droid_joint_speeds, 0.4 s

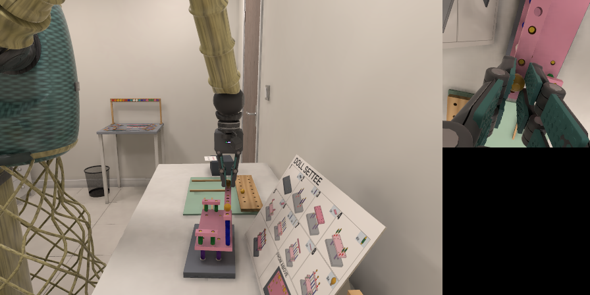R joints 127 32 19 117 -75 -36 -17, 638 -269 193, 0 0 -100, -96 29 0, 13. Torso joints 821. Base. Camera 412 -1042 493, 25 94 -25, 97 -25 0

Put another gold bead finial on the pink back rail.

[0.06, -0.23, -0.20, 0.00, 0.25, 0.25, 1.47, 1.00, 0.000, 0.000, 0.000, 0.000]
